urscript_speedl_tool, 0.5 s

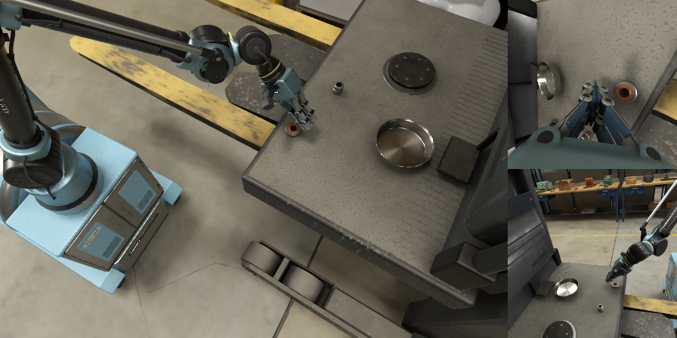R 105 789 511, 55 77 -33, -65 64 40, 0. Camera 860, -4 90 42, 100 5 0

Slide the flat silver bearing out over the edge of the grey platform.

speedl(in_tool([0.014, 0.069, 0.042, 0.00, 0.00, 0.00]), a=5)
rq_move(255)
